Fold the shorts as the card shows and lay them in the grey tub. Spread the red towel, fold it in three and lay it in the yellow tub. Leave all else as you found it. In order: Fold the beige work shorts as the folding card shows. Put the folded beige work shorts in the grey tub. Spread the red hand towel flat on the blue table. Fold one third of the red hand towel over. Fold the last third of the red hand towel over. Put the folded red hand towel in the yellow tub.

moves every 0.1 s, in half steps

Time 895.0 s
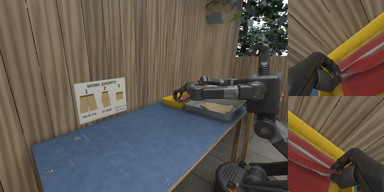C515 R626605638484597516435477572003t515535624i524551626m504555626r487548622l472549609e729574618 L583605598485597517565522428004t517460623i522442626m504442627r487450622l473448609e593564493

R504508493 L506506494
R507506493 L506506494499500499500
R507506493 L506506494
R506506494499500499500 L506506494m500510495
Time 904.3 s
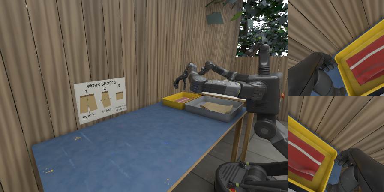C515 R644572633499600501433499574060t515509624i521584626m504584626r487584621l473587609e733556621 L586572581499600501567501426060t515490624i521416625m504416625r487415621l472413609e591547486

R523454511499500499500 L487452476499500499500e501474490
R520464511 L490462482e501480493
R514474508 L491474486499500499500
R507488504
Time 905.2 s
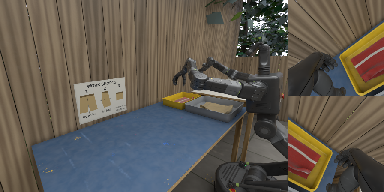C515 R648564636500600500433500574059t515510624i521583626m504584626r487584621l473586609e735552621 L583564577501600500567500426060t515490624i521416625m504416625r487415621l472413609e591542484

R499500499t500513500i500488500m500488500r500488500l500489500
R494504500t500512500i500488500m500487500r500488500l500489500
R492508500t500510500i500487500m500487500r500488500l500489500
R489512500t500509500i500487500m500487500r500489500l500489500
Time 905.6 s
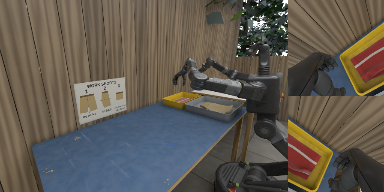C515 R647565636500600500433500574033t515522624i521571626m504570626r487571621l473574609e734553621 L583564577501600500567500426060t515490624i521416625m504416625r487415621l472413609e591542484

R487514502t500509500i500493499m500494499r500490500l500489500
R484516502t500504500r500495500l500495500
R482518502t500505499i500495499m500497499r500497500l500496500
R480522503t500501500i500498500m500498500
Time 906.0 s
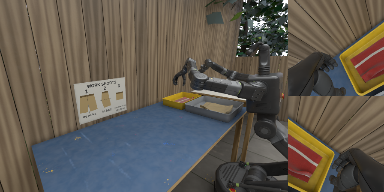C515 R643569636500600500433500574015t515531624i521561625m504561625r487560621l472563609e731555620 L583564577501600500567500426060t515490624i521416625m504416625r487415621l472413609e591542484

R480526503500500500500t500502499i500501500m500500501
R477530503t501511497i499497499m500498499
R476532502t500501500i500499500m500499500
R477532503t500502500i500499500
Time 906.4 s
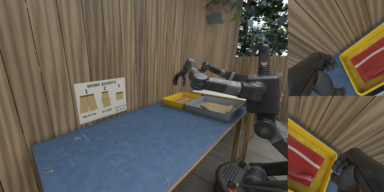C515 R638576637500600500433500574005t516538622i521558624m504559625r487560621l472562609e728558620 L583564577501600500567500426060t515490624i521416625m504416625r487415621l472413609e591542484

R477534503t501508497i500495498m500497499
R479536502t500499500i500501500m501500500e486512495
R482536502t500506498i500497499m500498499e487510496
R482536502t501511496i500494498m500497499
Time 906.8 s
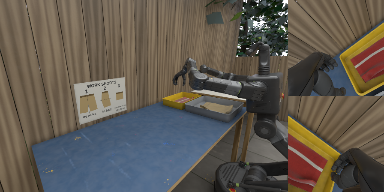C515 R633584638500600500433500574003t516540622i521557624m504558624r487560621l472562609e725560619 L583564577501600500567500426060t515490624i521416625m504416625r487415621l472413609e591542484

R482538502t502515494i499492497m500496498
R484536502t499491503i500504502m500502501
R486536500t499489504
R487540499
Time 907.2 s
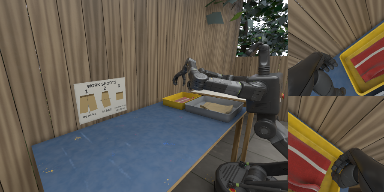C515 R629593639500600500433500574003t515539623i521557625m504557624r487560621l472562609e722564617 L583564577501600500567500426060t515490624i521416625m504416625r487415621l472413609e591542484

R487540499
R489540500
R489540500
R492538500
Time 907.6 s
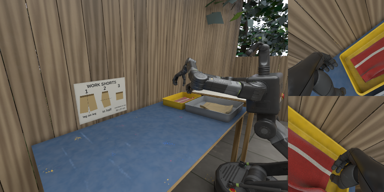C515 R626602639500600500433500574009t515535624i521559625m504558625r487560621l472562609e721569616 L583564577501600500567500426060t515490624i521416625m504416625r487415621l472413609e591542484

R496536499
R500530497
R501526499
R501520499
